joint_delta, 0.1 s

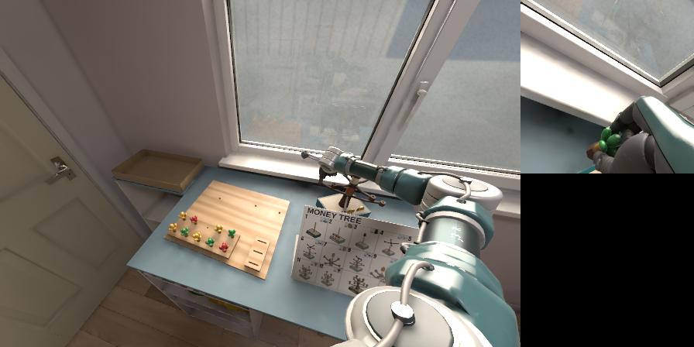R joints 53 80 -68 81 47 -58 77, 509 -607 1063, 4 -2 -100, 51 -86 4, 5, tips 17 34 123, 16 61 125, 7 46 62, -10 43 56, -22 42 51. Torso joints 884. Base. Head -30 40. Camera 125 -50 1615, 66 -38 -64, -50 -87 0

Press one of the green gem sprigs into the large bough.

R519514517538508458489503t500496500i500503500m500499501r500500501l500500500 B500500500
